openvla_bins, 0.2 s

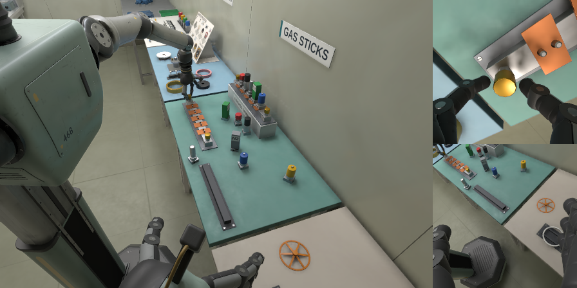R -22 148 339, 28 -8 96, 90 37 -23, 126, tips 0 -75 145, 23 74 147, 0 74 147, -23 74 147. L -158 -281 1408, 2 74 67, -35 63 -69, 34, tips 0 26 145, 23 -101 131, 0 -25 147, -23 -103 129. Base. Camera 798, 0 -75 -67

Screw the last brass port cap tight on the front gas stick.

128 128 128 128 128 128 255 128 128 128 128 128 128 128 128 128 128 128 128 128 128 128 128 128 128 54 128 125 129 128 128 128 128 132 128 128 128 128 128 128 128
